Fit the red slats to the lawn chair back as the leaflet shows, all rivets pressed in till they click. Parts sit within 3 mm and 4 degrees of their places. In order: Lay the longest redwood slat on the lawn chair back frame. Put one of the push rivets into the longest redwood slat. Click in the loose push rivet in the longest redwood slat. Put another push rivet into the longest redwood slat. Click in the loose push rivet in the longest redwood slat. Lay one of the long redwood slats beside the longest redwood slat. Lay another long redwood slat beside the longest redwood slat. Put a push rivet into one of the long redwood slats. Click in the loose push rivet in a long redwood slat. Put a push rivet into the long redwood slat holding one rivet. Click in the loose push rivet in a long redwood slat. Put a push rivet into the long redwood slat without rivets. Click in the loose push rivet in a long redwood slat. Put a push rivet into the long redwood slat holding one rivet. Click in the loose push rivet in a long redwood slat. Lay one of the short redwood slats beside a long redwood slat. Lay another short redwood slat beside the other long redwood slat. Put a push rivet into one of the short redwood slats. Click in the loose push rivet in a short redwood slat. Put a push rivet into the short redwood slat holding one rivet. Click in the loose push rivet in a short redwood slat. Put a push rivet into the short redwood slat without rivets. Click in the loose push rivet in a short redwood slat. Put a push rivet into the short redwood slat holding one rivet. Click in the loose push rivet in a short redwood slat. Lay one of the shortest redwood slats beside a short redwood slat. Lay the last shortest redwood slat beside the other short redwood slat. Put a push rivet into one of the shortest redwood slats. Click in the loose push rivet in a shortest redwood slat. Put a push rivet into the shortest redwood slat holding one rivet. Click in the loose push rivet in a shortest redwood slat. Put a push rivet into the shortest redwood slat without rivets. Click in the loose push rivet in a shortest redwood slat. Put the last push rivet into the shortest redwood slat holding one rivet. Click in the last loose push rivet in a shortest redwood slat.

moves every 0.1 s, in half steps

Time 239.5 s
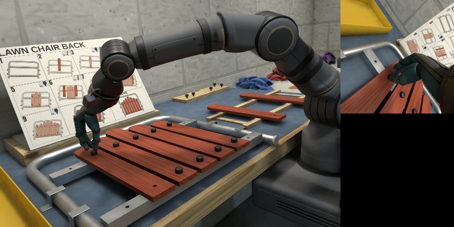C516 R450558397500600500416500555006t512530605i520548606m506549606e551507396

R501508502t500506500i500494500m500494500
R501510502
R501510502t501506498i499496499m500497499
R503514501t501510497i498494498m499494498
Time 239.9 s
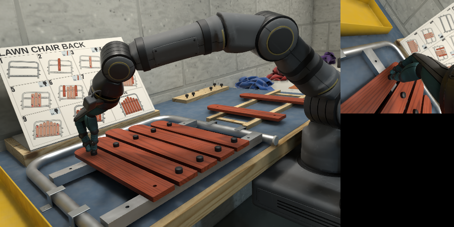C516 R450558397499600500416500555000t512534605i521543606m506545606e551507396

R503518501501500497500t501512496i498494498m499494497
R501522502t501514495m499492497
R501526502t501511496m500493497
R499500503500500500500t501510497i499497499m500494498
